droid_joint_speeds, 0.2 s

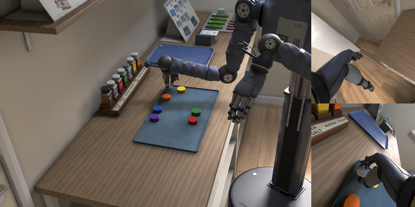R joints 8 8 51 94 -40 -107 87, 238 -588 894, 0 0 -100, -86 -51 0, 29, tips 15 26 124, 25 71 125, 4 70 124, -10 40 61, -21 39 55. L joints 76 29 -63 107 48 -98 64, 565 84 1205, 0 0 -100, -100 0 0, 96, tips 15 12 123, 21 -106 124, 4 -106 125, -13 -107 122, -28 -104 102. Torso joints 847. Base. Camera 1422 618 1882, -56 -63 -54, -71 70 -7

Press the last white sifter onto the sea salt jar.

[0.04, 0.05, -0.02, 0.18, -0.05, -0.19, -0.16, 0.85, 0.000, 0.000, 0.000, 0.000, 0.000, 0.000, 0.000, 0.000, 0.000, 0.000, 0.000, -0.005, 0.000, 0.000, 0.000, 0.00, -0.01, 0.00, -0.01, 0.00, 0.00, 0.00, 0.00, 0.000, 0.000, 0.000, 0.000, 0.000, 0.000, 0.000, 0.000, 0.000, 0.000, 0.000, 0.000, 0.000, 0.000, 0.000, 0.000, 0.000, 0.000, 0.00]
